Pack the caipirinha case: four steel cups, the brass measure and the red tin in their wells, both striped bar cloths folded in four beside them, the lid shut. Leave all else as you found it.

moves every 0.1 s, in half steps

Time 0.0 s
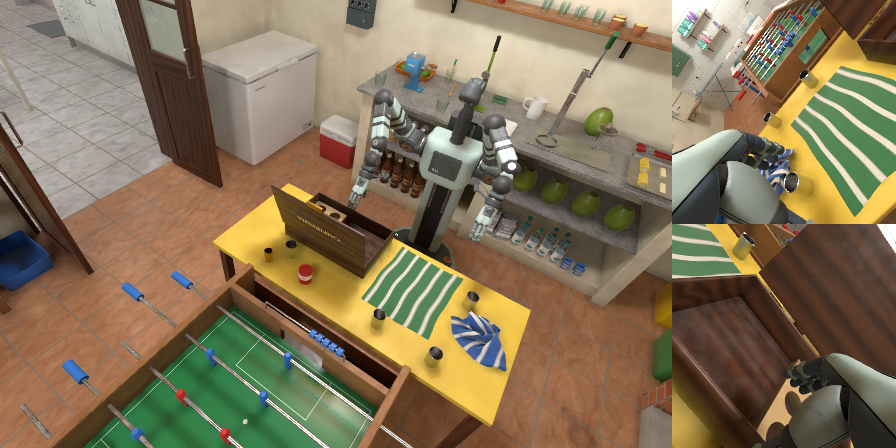C545 R550779570500600499447499415080t513490603i518589604m503590605r489590602e572692650 L660753506499600500553500585080t513510603i518411604m503411605r489410602e679682592

R502498500 L502498500
R502494500 L502496502
R502486500e498488498 L502488502e498488498
R502474502e499474496 L502474502e499474496
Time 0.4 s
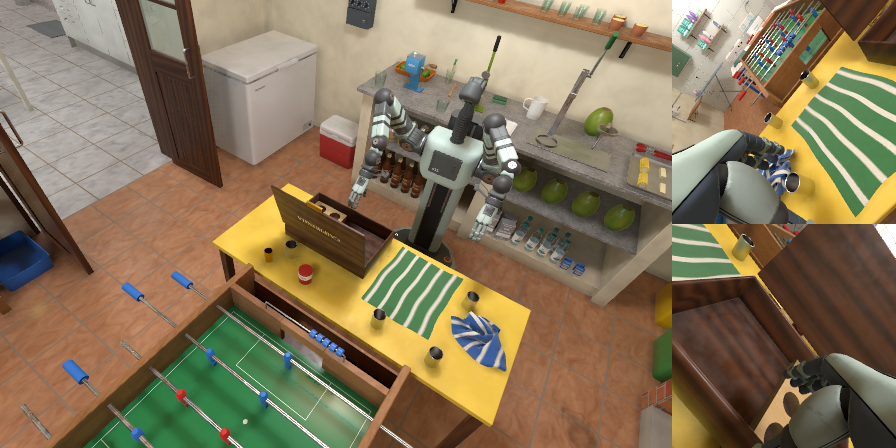C545 R550777569500600500447500415080t513490603i518589604m503590605r489590602e572691650 L660751506500600500553500585080t513510603i518411604m503411605r489410602e679681592

R502462502e499464496 L504464501e499464496
R502454502e500460498 L504454501e500460498
R502448500e502458500 L502448502e502458498
R502450500e502458500 L502450502e502460498
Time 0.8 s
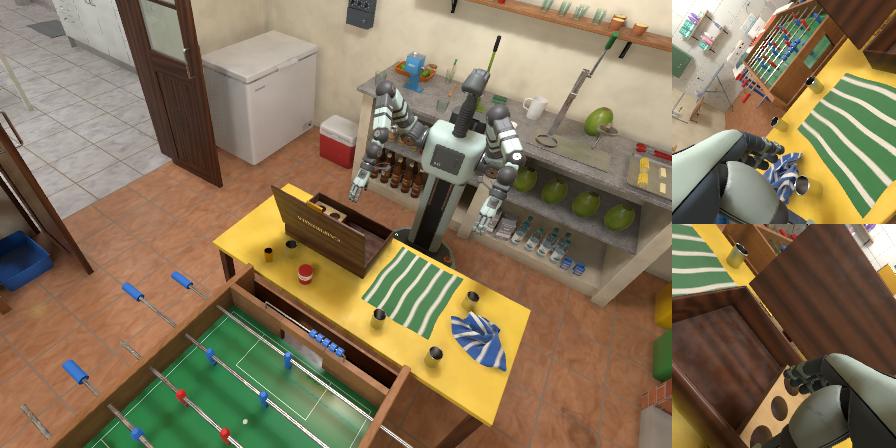C545 R550767569500600499447499415080t513490603i518589604m503590605r489590602e572682650 L660740506500600500553500585080t513510603i518411604m503411605r489410602e679673592

R504454501e500460498 L502456500e501460496
R504458503e499460496 L502460500e499460496
R502460502e499460496 L502460500e499460496
R502458500e499460496 L502458502e498460498
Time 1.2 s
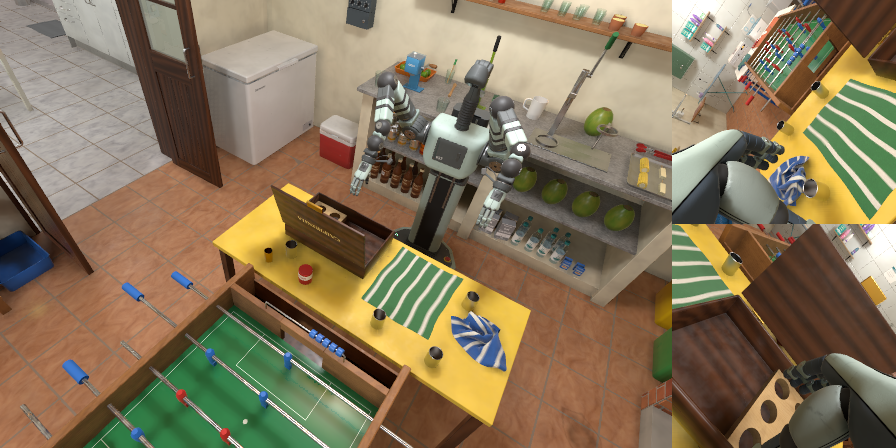C545 R550757570500600499447499415080t513490603i518589604m503590605r489590602e572673650 L660731506500600500553500585080t513510603i518411604m503411605r489410602e679663592

R502458500e499460496 L502458502e498460498
R502460502e499462496 L504460503e499460496
R502462502e499462496 L504462501e499462496
R502458500e499462496 L502458500e499462496
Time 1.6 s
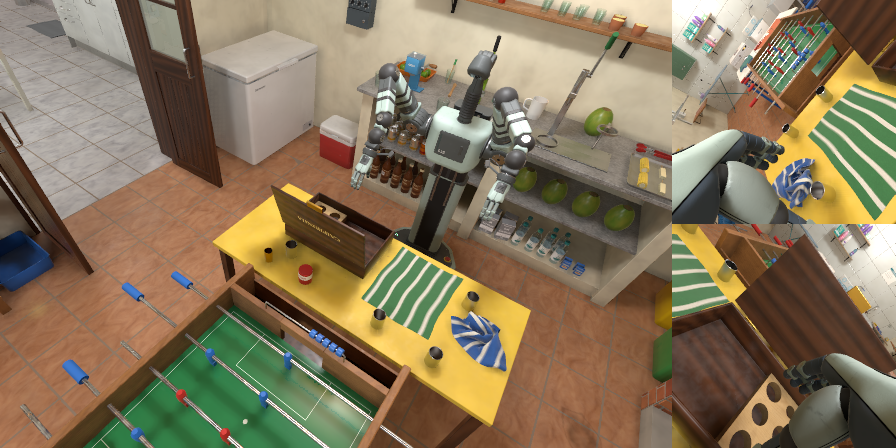C545 R550749570500600499447499415080t513490603i518589604m503590605r489590602e572664650 L660722506500600500553500585080t513510603i518411604m503411605r489410602e679654592

R502458500e499462496 L502460500e499462496
R504458501e498462498 L502460500e499460496
R504462503e499462496 L504462503e499462496
R502464502e497462493 L502464502e497462495
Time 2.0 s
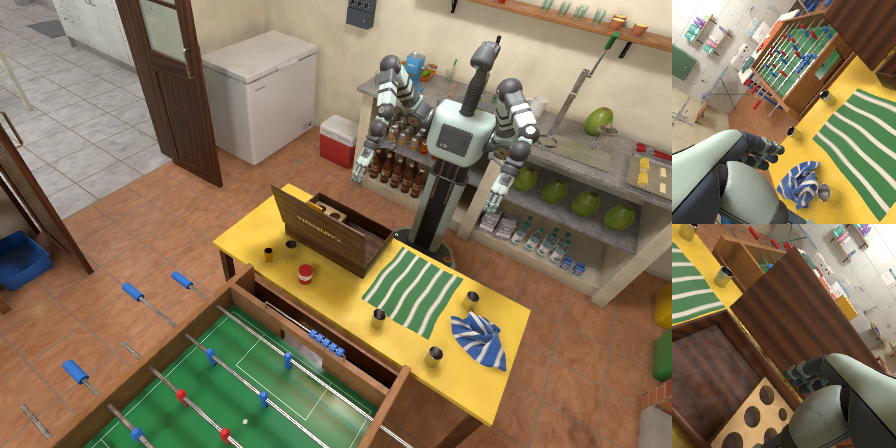C545 R550740570500600499447499415080t513490603i518589604m503590605r489590602e572655650 L660713506500600500553500585080t513510603i518411604m503411605r489410602e679645592

R502474502e494468491 L502474502e495466493
R502488500 Le497480493
R502496500 L502498500
hold
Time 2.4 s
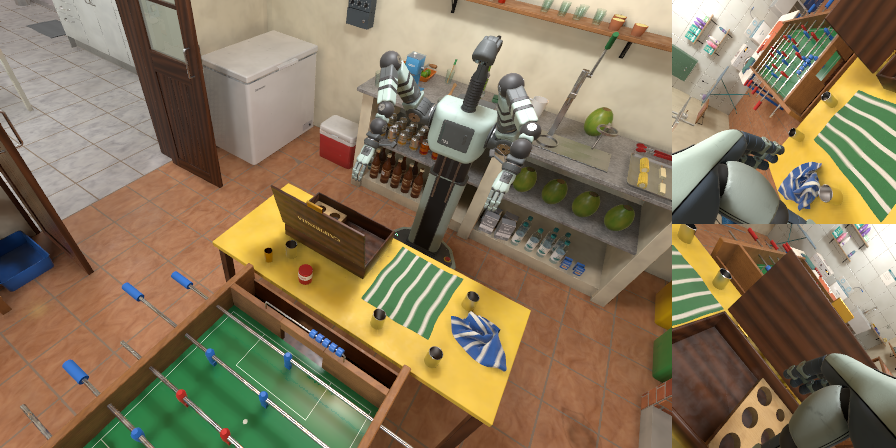C545 R550738569500600500447500415080t513490603i518589604m503590605r489590602e572651649 L660711506500600500553500585080t513510603i518411604m503411605r489410602e679640591

hold
hold
L504496503
hold
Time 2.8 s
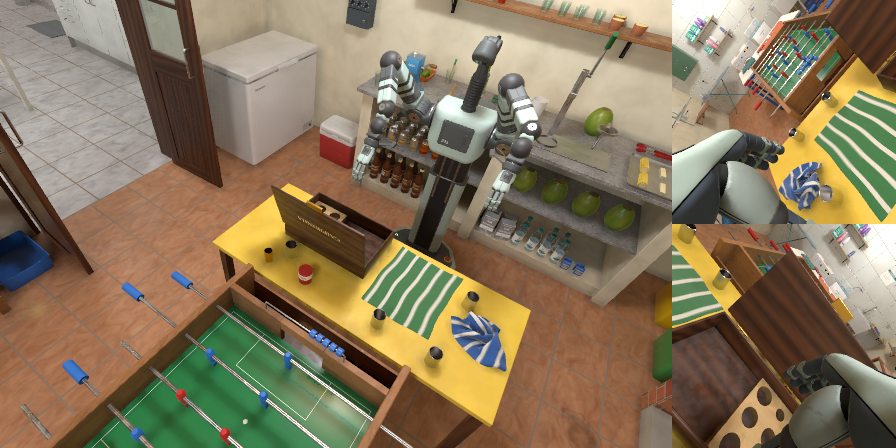C545 R550738570500600500447500415080t513490603i518589604m503590605r489590602e572651649 L660711506500600500553500585080t513510603i518411604m503411605r489410602e679641592

Li501500500r500511501
Lm501500500r500539494
Li502500500m502500500r501552474
Lr502542458
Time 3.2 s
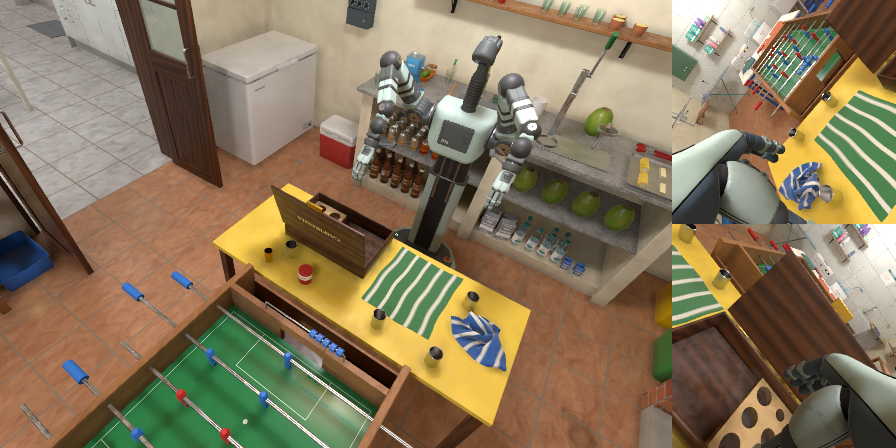C545 R550738569500600500447500415080t513490603i518589604m503590605r489590602e572651649 L660711506500600500553500585080t513510603i519411604m505411605r490456588e679641592

Lr502520460
hold
hold
L504522489t500499500i500503501m500501500r500500497
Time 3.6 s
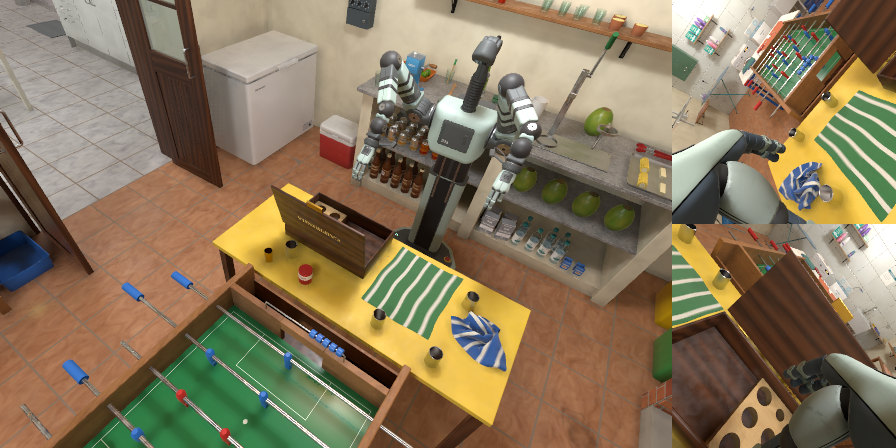C545 R550738570500600499447499415080t513490603i518589604m503590605r489590602e572651649 L660711506500600500553500585080t513511603i520411604m505411605r492467556e679641592

L505548475500498500500t500496501i500507501m500504500
L504568460t500495501i500507501m500505500
L504582452500498500500t500493501i500505500m500505500
L506588450i500502500m500505500
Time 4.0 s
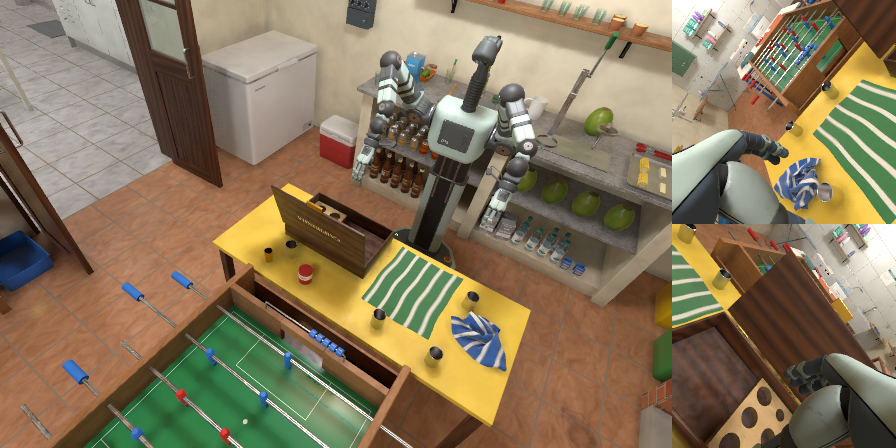C545 R550738569500600500447500415080t513490603i518589604m503590605r489590602e572651649 L661728496500600501552499585074t513504604i520419605m505416605r492467555e677645579

L506588452498498500500t500498500i501500500m500501500
L506586452498496500500t500491501i500504500m500504500r500499499
L506586452t500499500i500501500m500501500r500499500
L504590452500496502500t500495500i500502500m500503500e491566427
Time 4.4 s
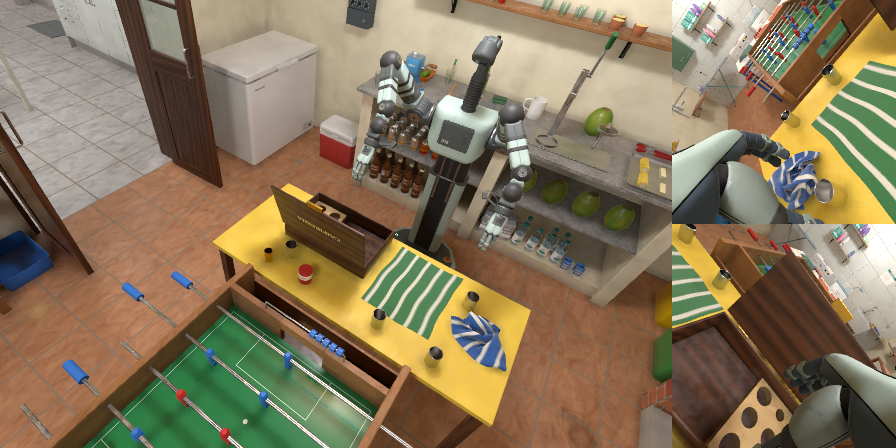C545 R550737570500600499447499415080t513490603i518589604m503590605r489590602e572650650 L662748485500600501550500587066t513499605i520421605m505419605r492466555e675655562

L504590452t500503499i500499500m500501500r500500501
L504588450498498500500i500499500
L504586452498498500500
L506588452500496500500
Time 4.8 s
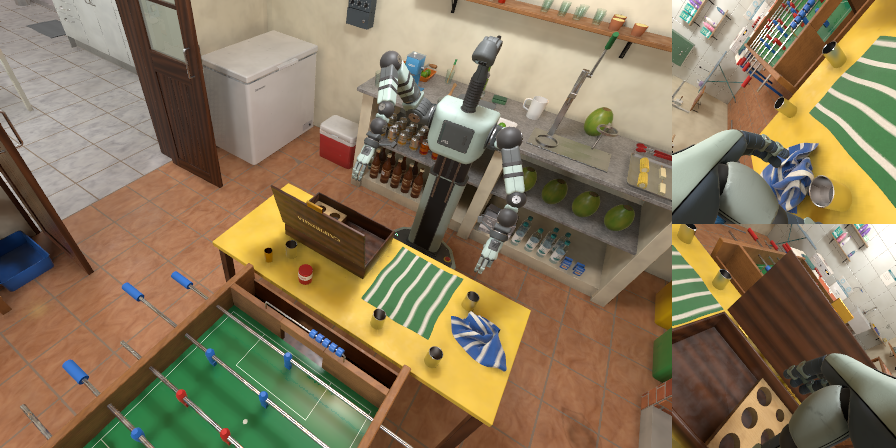C545 R550738569500600499447499415080t513490603i518589604m503590605r489590602e572651650 L662768474500600501548500588068t513501604i520420605m505420605r492466556e675671548

L504586454
L503582456498498500500
L504572462
L504556470498498500500
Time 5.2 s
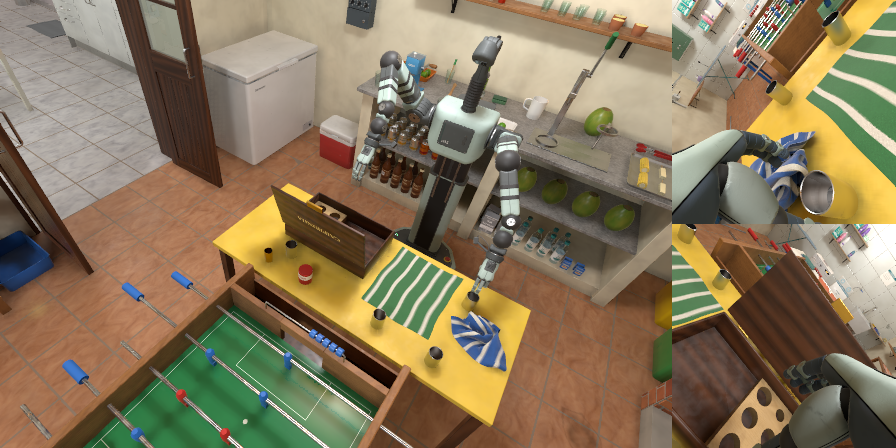C545 R550738569500600500447499415080t513490603i518589604m503590605r489590602e572651650 L663786464500600500546500589069t513501604i520420605m505420605r492466556e678689538

L502538480
L500518492
hold
hold
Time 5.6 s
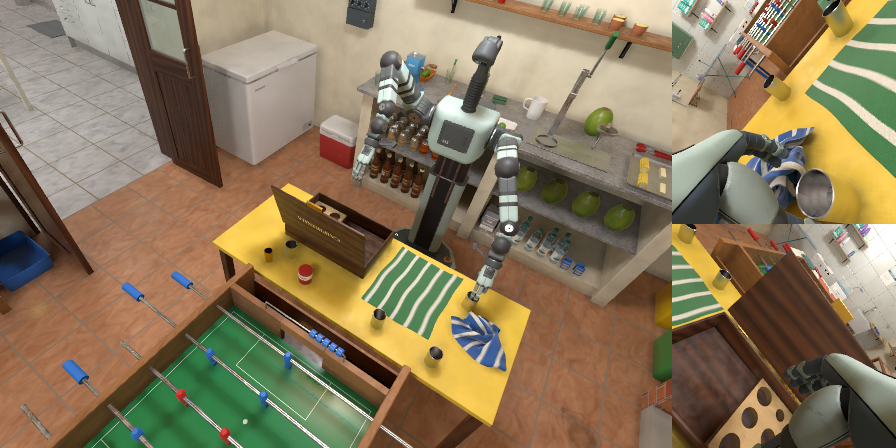C545 R551737569500600500447499415080t513490603i518589604m503590605r489590602e572650650 L663790462500600500546500589069t513501604i520420605m505420605r492466556e680695536

hold
hold
L502496502
L501496504
hold
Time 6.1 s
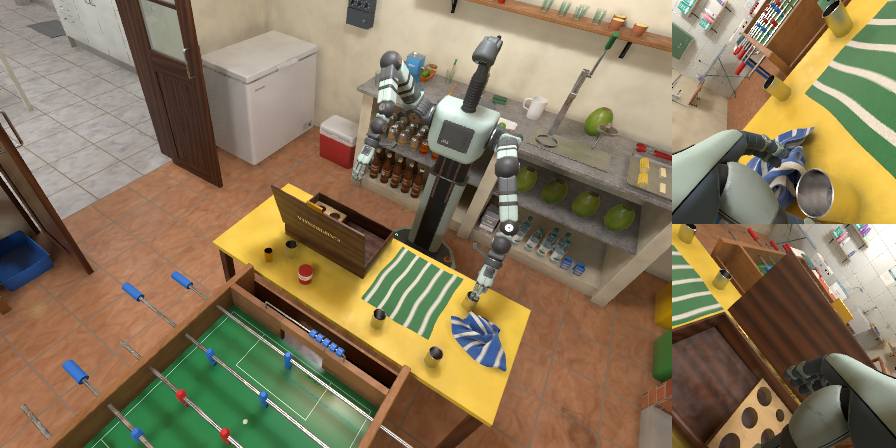C545 R550737569500600500447500415080t513490603i518589604m503590605r489590602e572651650 L663790462500600500546500589069t513501604i520420605m505420605r492466556e679695536

hold
hold
L502514500
L502532500
L504542503
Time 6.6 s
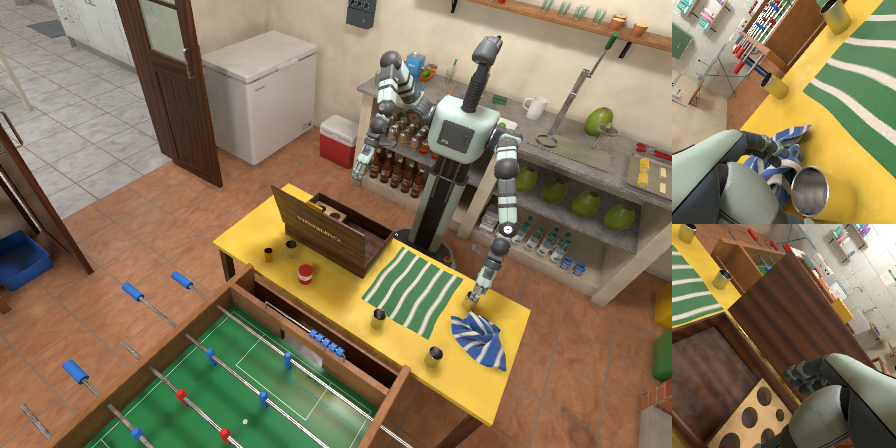C545 R550737570500600500447499415080t513490603i518589604m503590605r489590602e572651650 L663793462500600500546500589069t513501604i520420605m505420605r492466556e680698535

L502542502
L500536502
L502526502
L502512502
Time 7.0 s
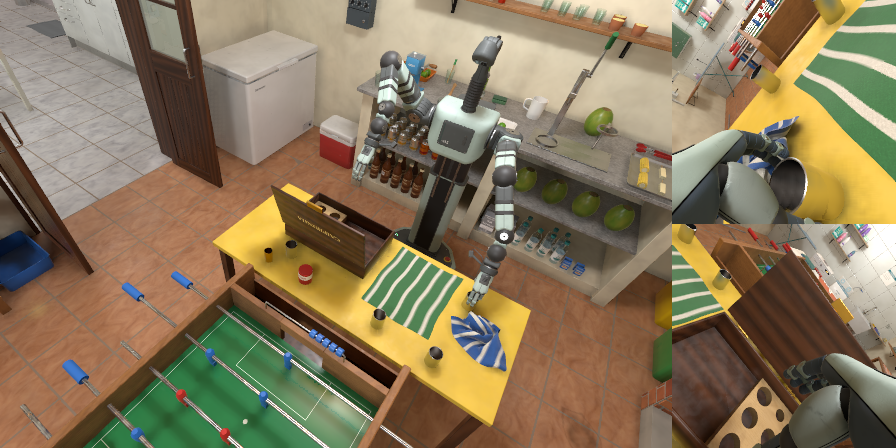C545 R550738569500600500447500415080t513490603i518589604m503590605r489590602e572651650 L664801462500600500546500589069t513501604i520420605m505420605r492466556e681705535

hold
hold
L502498502t500496500i500501500m500502500
Lt500493500i500505500m500505500
Lt500490500i500508500m500508500
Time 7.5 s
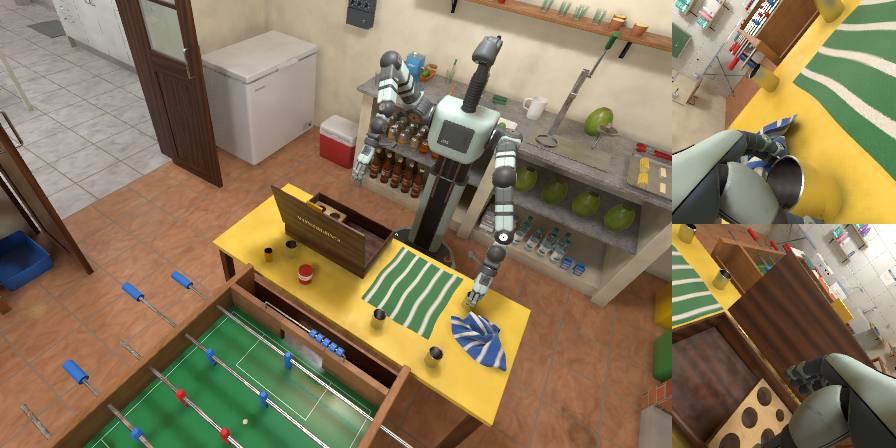C545 R550737569500600500447499415080t513490603i518589604m503590605r489590602e572650650 L664802462500600500546500589061t513497604i520423605m505423605r492466556e681706534

Lt500489500i500510500m500510500
Lt500489500i500511500m500511500
Lt500495500i500504500m500505500
Lt500501500i500499500m500501500
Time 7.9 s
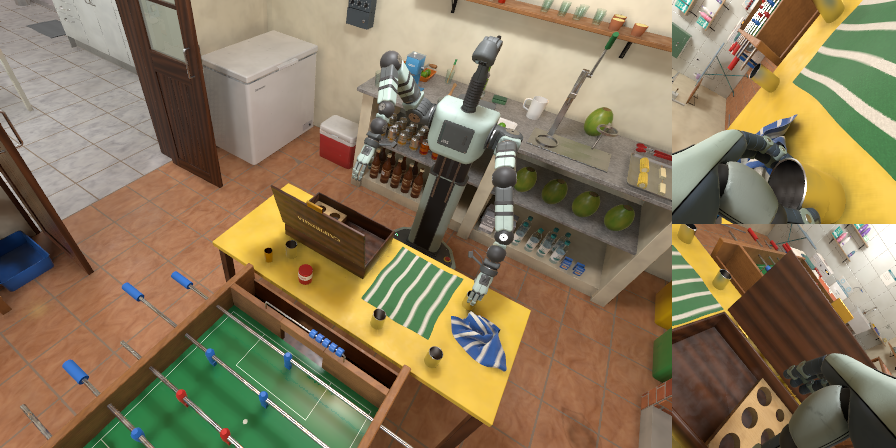C545 R550737569500600500447500415080t513490603i518589604m503590605r489590602e572651650 L664802462500600500546500589046t513490604i520432606m505431606r492466556e681706534

Lt500489499i499504499m500504499r500500499
Lt501478497i499510499m500510498r500500497
Lt502470493i499514498m500514496
Lt502472493
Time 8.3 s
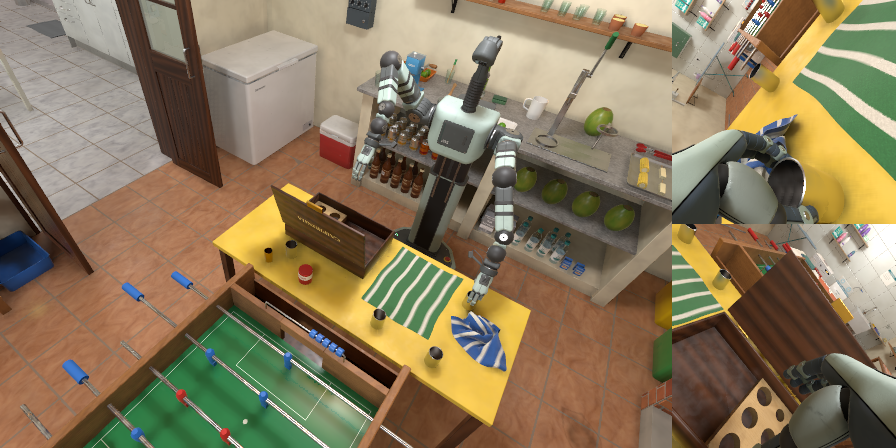C545 R550737569500600500447500415080t513490603i518589604m503590605r489590602e572651650 L664802462500600500546500589043t513487604i520432605m505431605r492466553e681706534

Lt502472493i499516498m500517496r500500498
Lr500500498
Lt502472492r500500498
Lt503471492i498514497m499516496r500500498
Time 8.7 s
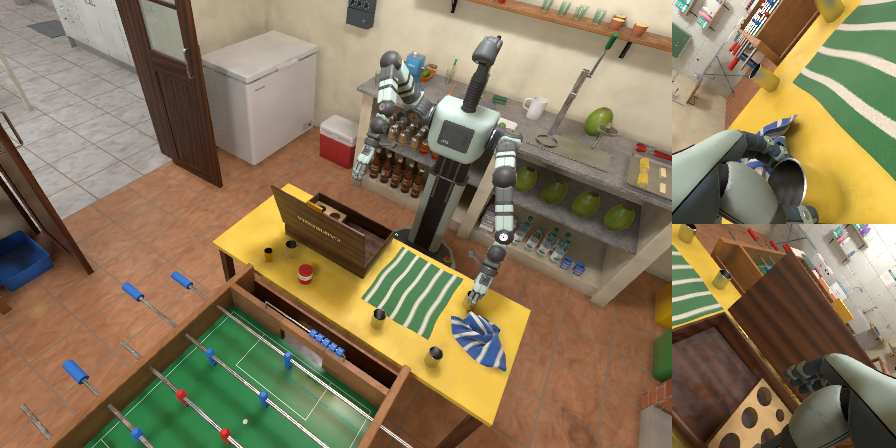C545 R550737569500600500447499415080t513490603i518589604m503590605r489590602e572650650 L664802462500600500546500589042t512488605i521433606m505431605r492466551e681706534

L502494502t503472493i498513498m499515497r500500498
L502474502
L498450508t503474494m500514497r500499498
L487442534500502500500t502475494i499512498
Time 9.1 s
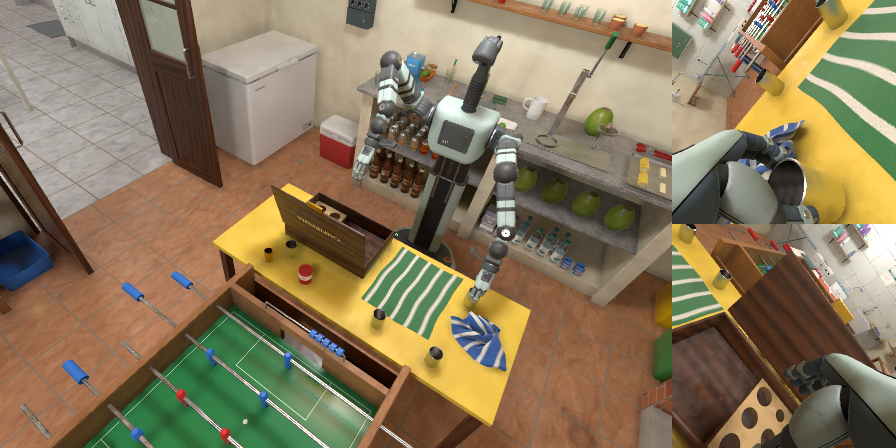C545 R551737569500600500447500415080t513490603i518589604m503590605r489590602e572650650 L663795463500600500546500589043t513488605i520433605m505432606r492465549e680700535

L475446562500506500500m500513497r500499498
L468452577500508500500t502476494
L462460584500508500500e449442547
L460464586500508500500r500499499
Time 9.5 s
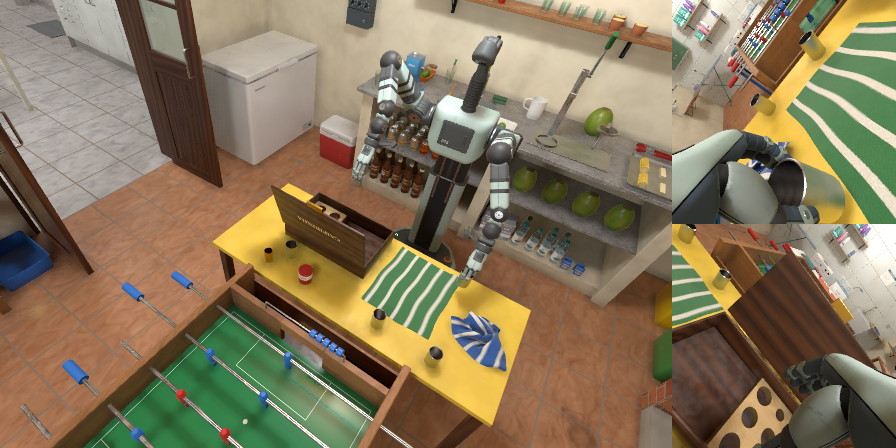C545 R550737570500600500447500415080t513490603i518589604m503590605r489590602e572650650 L655786480500600499551501586043t513488605i520433605m505432606r492465547e670685544

L460464586500508500500t502475494
L460466584500508500500
L460466586502508500500e487448544
L462466586502508500500e512440533
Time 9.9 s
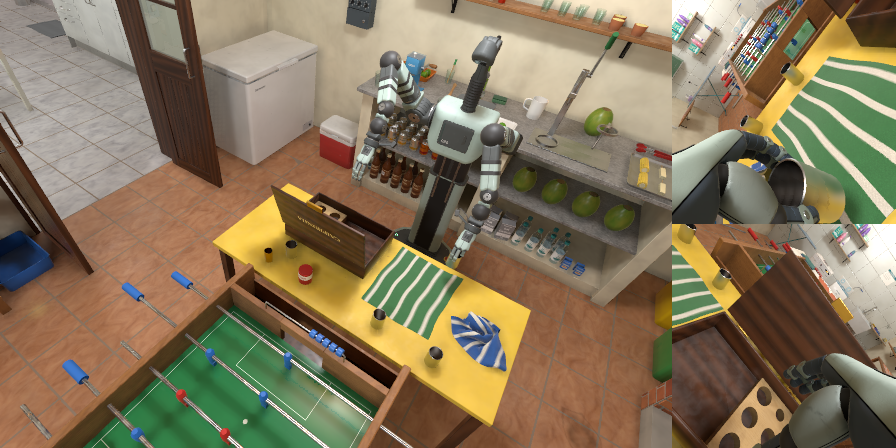C545 R550738570500600500447500415080t513490603i518589604m503590605r489590602e572650650 L645778499500600500556501583043t513488604i520433605m505432606r492464546e664673555

L462466586500508500500e521440529
L460466584500508500500e521448529
L458466583502510500500e516456532
L461468578502508498500e509464535
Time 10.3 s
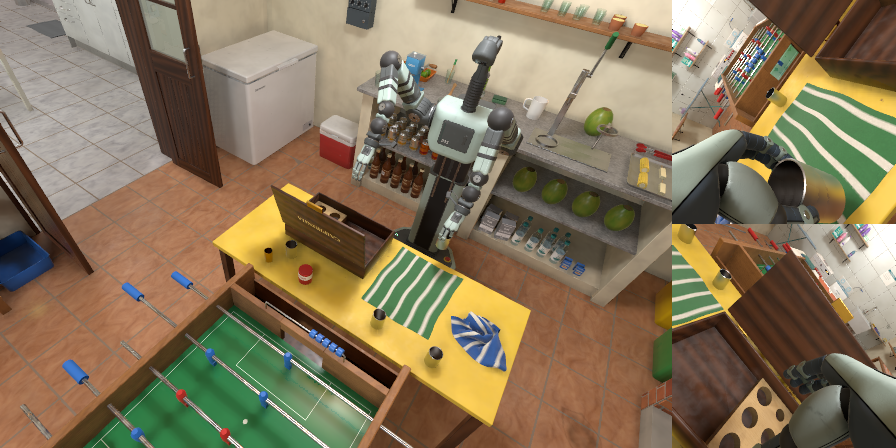C545 R550738570500600500447500415080t513490603i518589604m503590605r489590602e572650650 L636770518499600500562501579043t513488604i520433605m505432606r492464546e668660563

L467472571500508498500e508470530
L476478556500506500500e508480518
L484484538e503488513
L492492517
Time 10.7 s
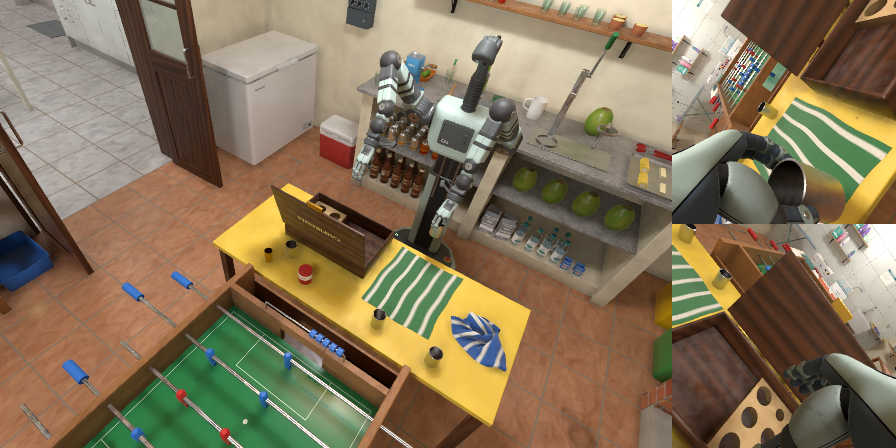C545 R550737570500600499447499415080t513490603i518589604m503590605r489590602e572650650 L630766528500600500564500577043t513488604i520433605m505432606r492464546e669655569

L499498504500502500500
hold
hold
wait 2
L504498501
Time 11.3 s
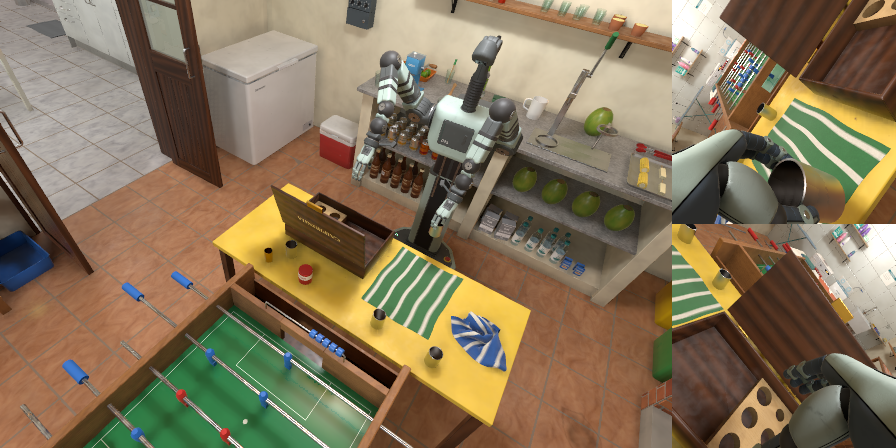C545 R550738570500600500447499415080t513490603i518589604m503590605r489590602e572650650 L630766528500600500565500576043t513488604i520433605m505432606r492464546e669655569

L506498501
hold
hold
hold
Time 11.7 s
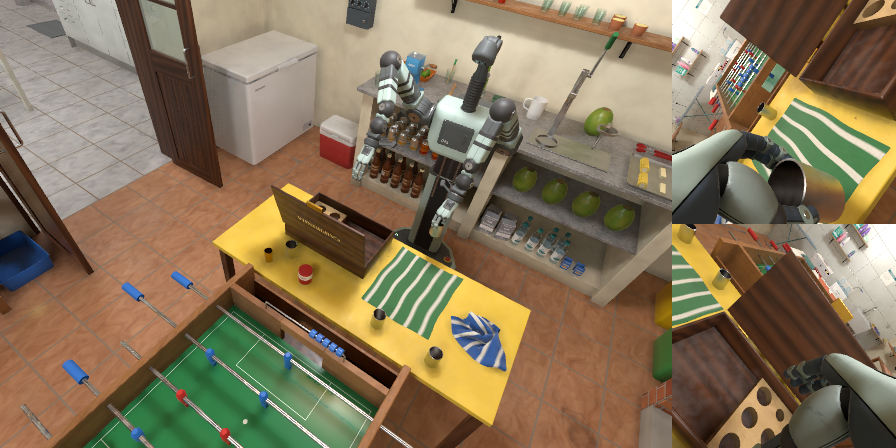C545 R550738570500600499447499415080t513490603i518589604m503590605r489590602e572650650 L630766528500600500565500576043t513488604i520433605m505432606r492464546e669655569

B502500498
B507499491
Lt501474494m501513497 B515497482
B523496472
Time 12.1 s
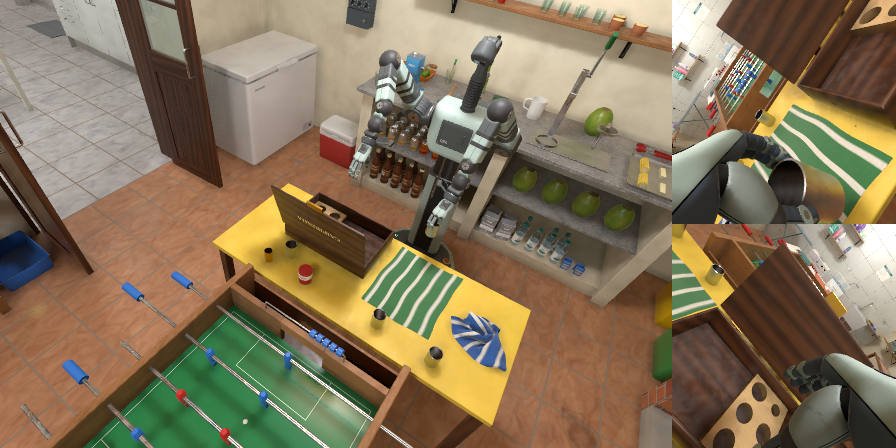C545 R545737571499600499443499418080t513490603i518589604m503590605r489590602e570650650 L624766527500600500568501573043t513488604i520433605m505431606r492464546e665655566

L495502497 B530494464
B537493456
B542491450
B546490444
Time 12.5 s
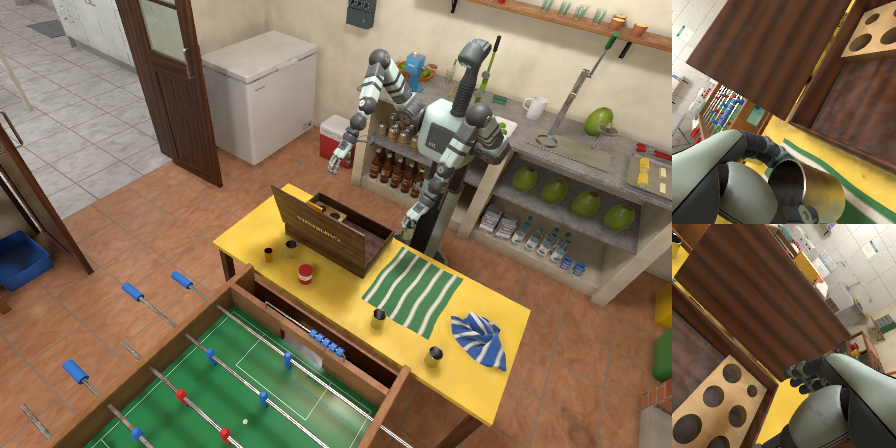C545 R523738577500600500432500426080t513490603i518589604m503590605r489590602e559651652 L594766522500600500578500563043t512488604i521433605m506431606r492464546e643655556

B548490441
Lt502475494i498512498 B550489439
B551489437
B551489438
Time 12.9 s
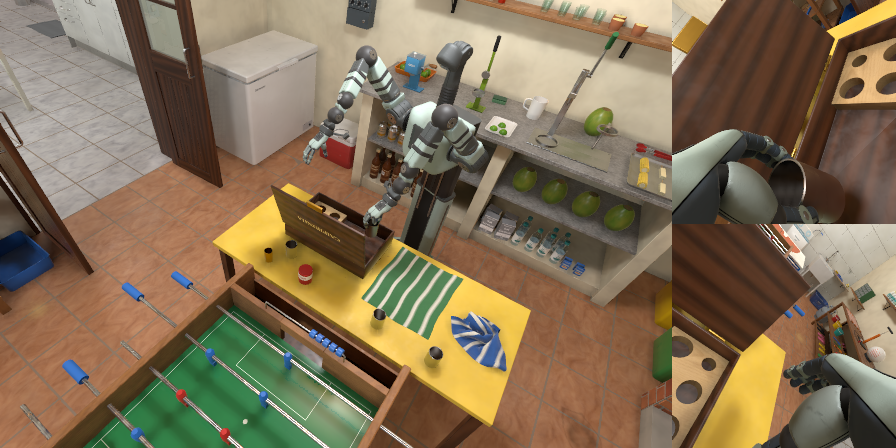C545 R495737592500600500419499441080t513490603i518589604m503590605r489590602e546650657 L555766524500600500588500547043t512488604i520433605m506431606r492464546e610655548

B549489440
B545490445
B542491448
B537493454
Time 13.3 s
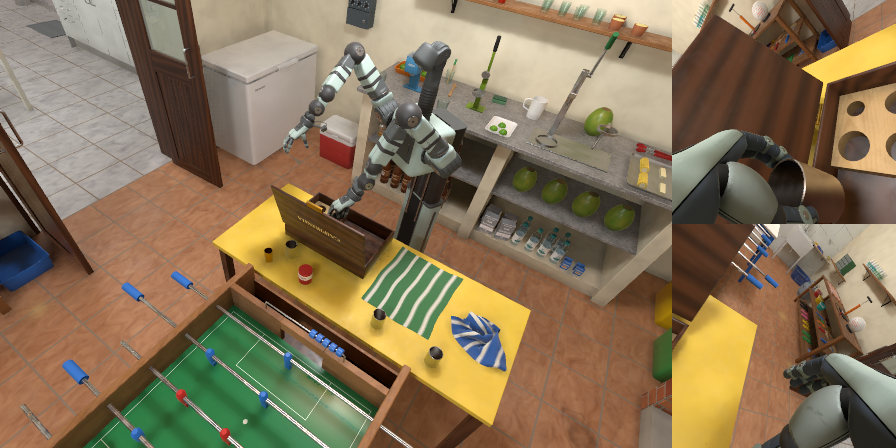C545 R474738608500600500411500455080t513490603i518589604m503590605r489590602e535650665 L521766532500600500595500531043t512488604i520433605m506431606r492464546e579654546

B530494463
Lt503475494 B524496472
B516497480
B508499489
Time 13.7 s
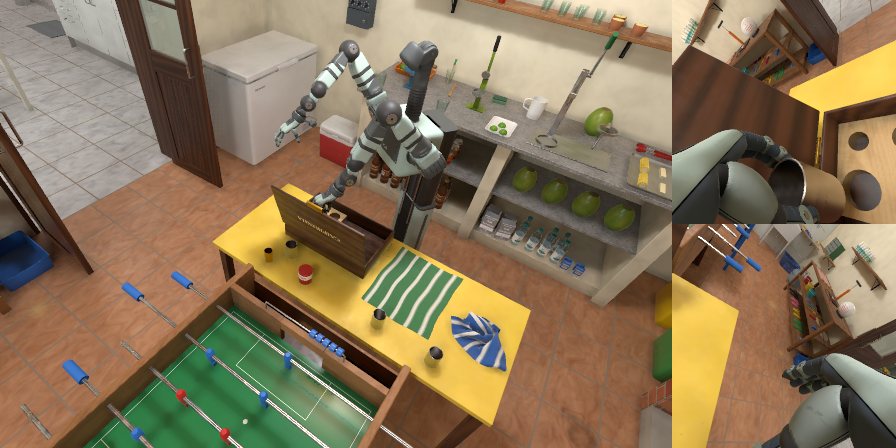C545 R465738617500600500407500463080t513490603i518589604m503590605r489590602e530650670 L505766537500600500597500523043t513488604i520433605m506431606r492464546e562654547

hold
hold
hold
hold
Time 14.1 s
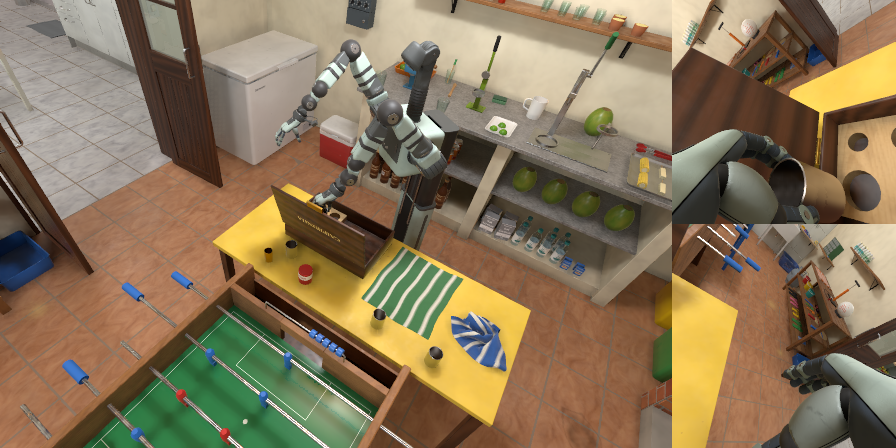C545 R466737617499600500407499463080t513490603i518589604m503590605r489590602e530650670 L506766537500600500597501523043t513488604i520433605m506431606r492464546e561654547

hold
hold
hold
hold
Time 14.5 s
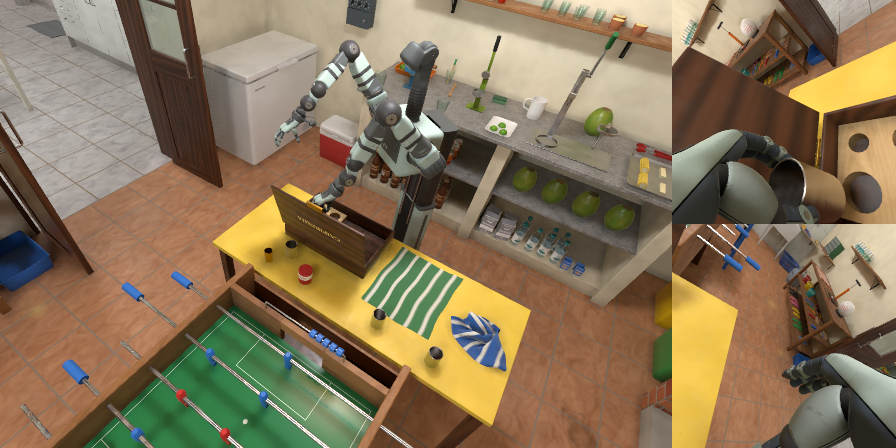C545 R465738617500600500407500463080t513490603i518589604m503590605r489590602e529650670 L506766537500600500597500523043t513488604i520433605m506431606r492464546e561655547

L505504524e495506495
L504512550500502500500e489510502
L504518570e482516508
L504522587500504500500e476524507
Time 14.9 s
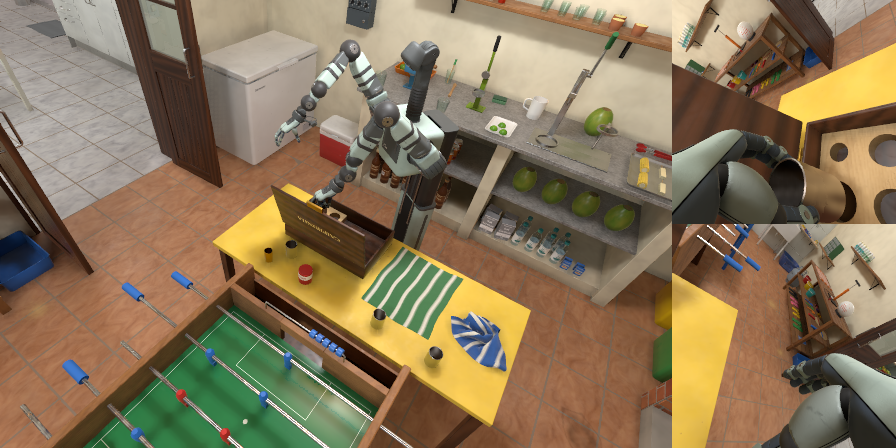C545 R465737617500600500407499463080t513490603i518589604m503590605r489590602e529650670 L506769549500600500597500522043t513488604i520433605m506431606r492464546e559656548

L505522595e472532506
L504522597500504500500e467540510
L506522597e463548511
L505522593500504502500e461558512
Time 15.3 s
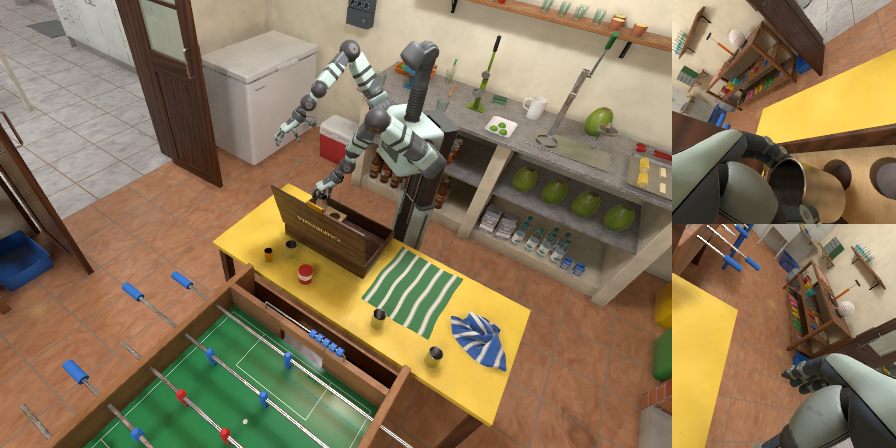C545 R465738618500600500407499463080t513490603i518589604m503590605r489590602e529650670 L507775571500600500598500520043t513488604i520433605m506431606r492464546e552664550

L504526589e460564516
L504528577500504500500e463570513
L504538548e467570501
L503546515e473566492
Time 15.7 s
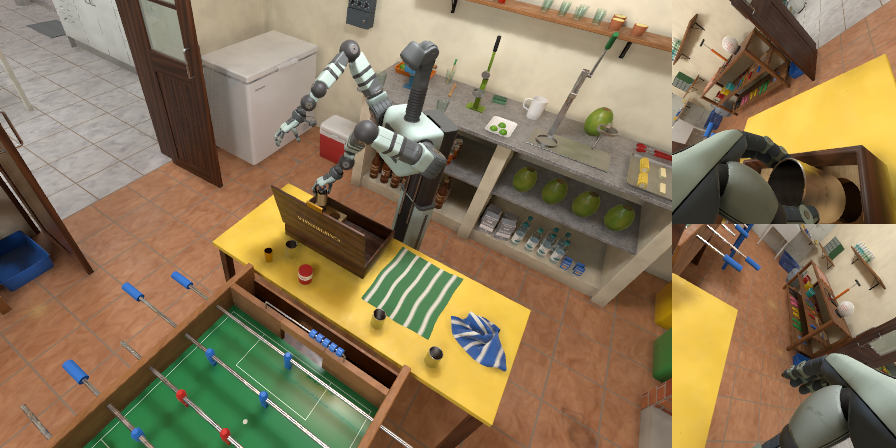C545 R465738618500600500407499463080t513490603i518589604m503590605r489590602e529650670 L507782585500600500598500518043t513488604i520433605m506431606r492464546e544679553

L504544501e478562487
L502536498e485550485
L502520498t503474494m499514496e492530490
hold
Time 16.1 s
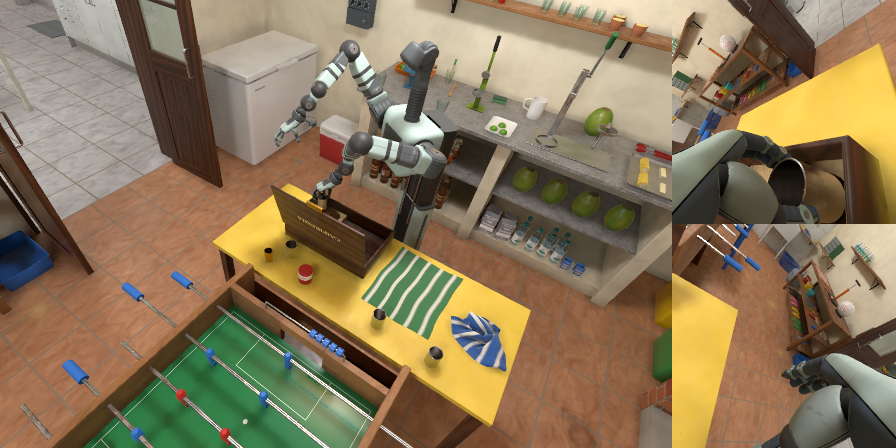C545 R465738617500600500407500463080t513490603i518589604m503590605r489590602e529650670 L507789585500600500598500518043t514488605i520433605m505432605r492464546e541689550

hold
hold
hold
L502500498
L500504498e496518489
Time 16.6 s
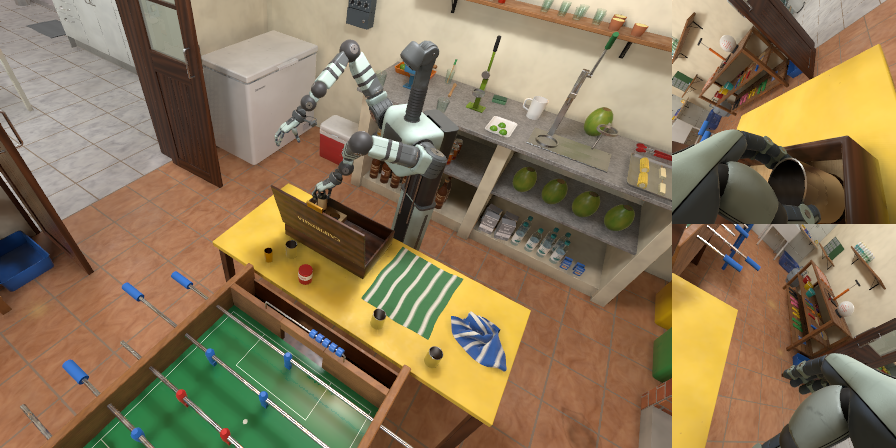C545 R465738618500600500407499463080t513490603i518589604m503590605r489590602e529650670 L507789585500600500598500518043t514488605i520433605m505432605r492464546e541689550

L500506498e495524483
L502508498
L502508500t501473493
L504510501
